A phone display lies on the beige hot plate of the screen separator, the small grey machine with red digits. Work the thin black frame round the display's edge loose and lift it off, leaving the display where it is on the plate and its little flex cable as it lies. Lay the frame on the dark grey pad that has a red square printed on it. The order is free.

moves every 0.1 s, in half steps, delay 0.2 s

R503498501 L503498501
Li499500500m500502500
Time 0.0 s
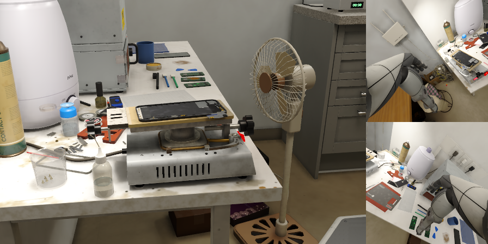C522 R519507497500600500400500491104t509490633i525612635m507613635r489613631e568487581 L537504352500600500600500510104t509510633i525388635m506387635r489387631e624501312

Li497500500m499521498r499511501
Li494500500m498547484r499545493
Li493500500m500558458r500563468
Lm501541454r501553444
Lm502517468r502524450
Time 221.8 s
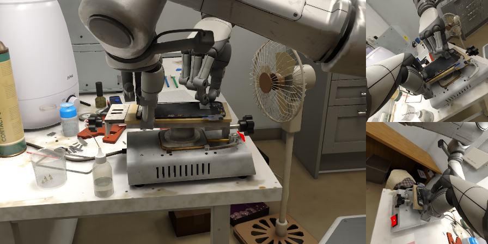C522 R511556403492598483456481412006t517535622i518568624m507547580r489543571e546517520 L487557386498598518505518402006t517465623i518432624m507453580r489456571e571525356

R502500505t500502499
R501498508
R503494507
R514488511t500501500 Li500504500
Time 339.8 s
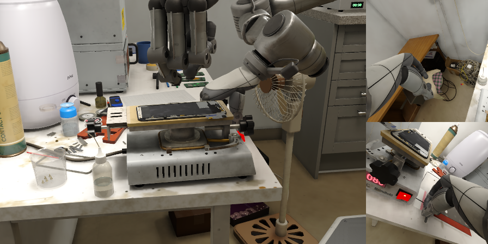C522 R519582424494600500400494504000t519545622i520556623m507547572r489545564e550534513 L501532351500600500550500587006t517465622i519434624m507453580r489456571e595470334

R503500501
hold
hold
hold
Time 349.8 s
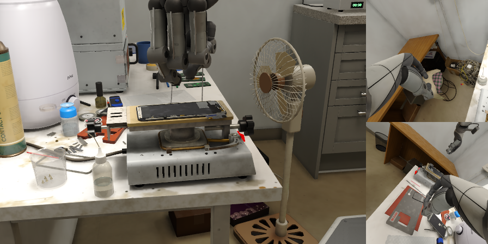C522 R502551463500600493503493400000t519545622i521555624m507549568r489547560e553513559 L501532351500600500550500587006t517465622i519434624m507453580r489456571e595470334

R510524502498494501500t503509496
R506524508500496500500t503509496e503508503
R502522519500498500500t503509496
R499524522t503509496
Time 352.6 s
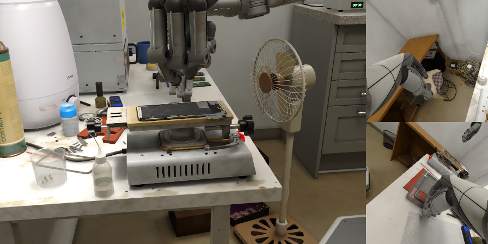C522 R502581473501600493508493401000t518543623i521555623m507547573r489545564e558528564 L501532351500600500550500587006t517465622i519434624m507453580r489456571e595470334

Rt499493499i499507500m500500502r500499502
Rt499492499i499509500m500500505r500499505
Rt499495500i498507500m499500506r500499505
Rt500499500m499500505r500500504
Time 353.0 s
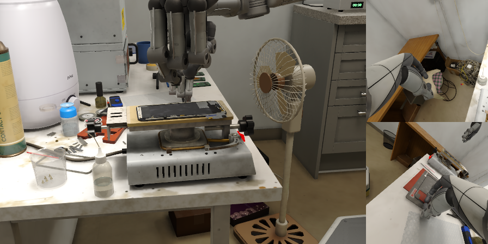C522 R502581473501600493508493401000t518539623i520560624m507547573r489545564e558528564 L501532351500600500550500587006t517465622i519434624m507453580r489456571e595470334

R501494502i499501500r500500503
R503476501500506500500
R503454503500512500500m500500501e499472512
R509428509501516502500e506456528
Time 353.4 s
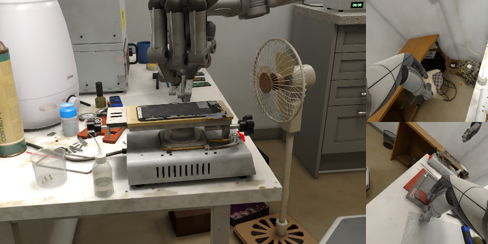C522 R502580473501600493508493401006t517535622i518567624m507547579r489544571e558527564 L501532351500600500550500587006t517465622i519434624m507453580r489456571e595470334

R516408517501522502500
R525404526500524500500
R532410536500524500500
R536422541500522500500
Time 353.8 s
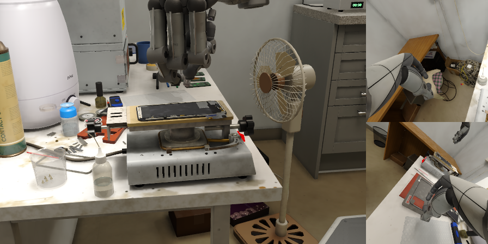C522 R504567475499600493496493400006t517535622i518567624m507547580r489544571e560520570 L501532351500600500550500587006t517465622i519434624m507453580r489456571e595470334

R536436541499520498500
R532454536499514498500
R524470529500510500500
R514484516500506500500
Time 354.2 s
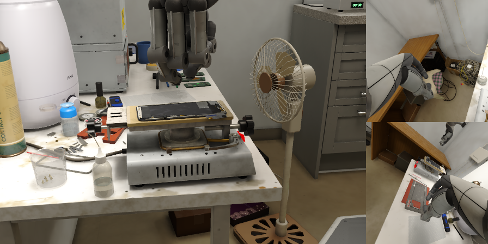C522 R511550483498600493480493402006t517535622i518567624m507547580r489544571e567510581 L501531351500600500550500587006t517465622i519434624m507453580r489456571e595470334

R506494504
hold
hold
hold
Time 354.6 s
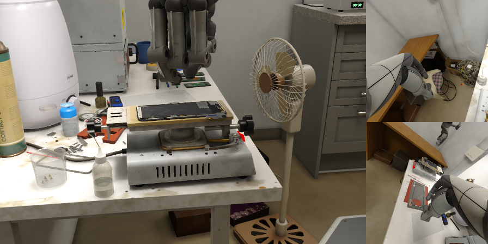C522 R514546487498600493475493404006t517535622i518567624m507547580r489544571e570507586 L501531351500600500550500587006t517465622i519434624m507453580r489456571e595470334

hold
hold
hold
hold
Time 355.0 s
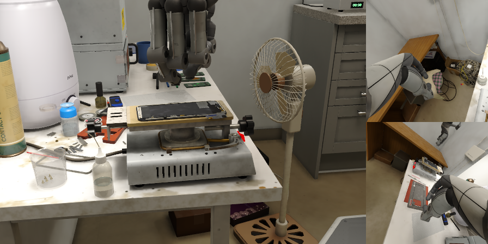C522 R514546487498600493475493403006t517535622i518567624m507547580r489544571e570507586 L501532351500600500550500587006t517465622i519434624m507453580r489456571e595470334

hold
hold
hold
hold
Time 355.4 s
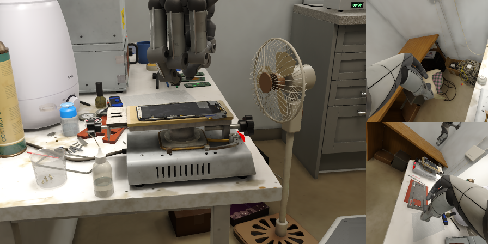C522 R514546487498600493475493403006t517535622i518567624m507547580r489544571e570507586 L501532351500600500550500587006t517465622i519434624m507453580r489456571e595470334

done
